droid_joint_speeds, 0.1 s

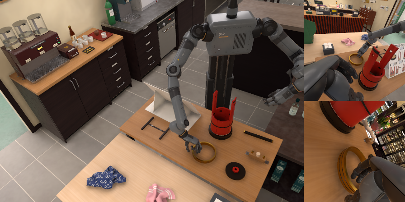R joints 41 44 -69 50 132 -37 -119, 583 -284 28, 34 -2 -94, 8 100 0, 40, tips 17 18 124, 26 75 125, 6 75 125, -13 41 66. L joints 13 48 -9 115 92 -87 10, 448 172 341, -56 -37 -74, -71 68 20, 32, tips 17 -22 124, 26 -71 124, 6 -71 125, -13 -40 66. Torso joints 920. Base. Camera 1499 -365 1361, -73 -11 -68, -4 99 -12

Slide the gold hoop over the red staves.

[0.01, -0.14, 0.07, -0.24, -0.02, -0.09, -0.08, 0.57, 0.000, 0.000, 0.000, 0.000, 0.000, 0.000, 0.000, 0.000, 0.000, 0.000, 0.000, 0.000, 0.03, -0.01, -0.02, -0.04, 0.00, 0.00, -0.01, 0.66, 0.000, 0.000, 0.000, 0.000, 0.000, 0.000, 0.000, 0.000, 0.000, 0.000, 0.000, 0.000, 0.000, 0.000, 0.000, 0.00]
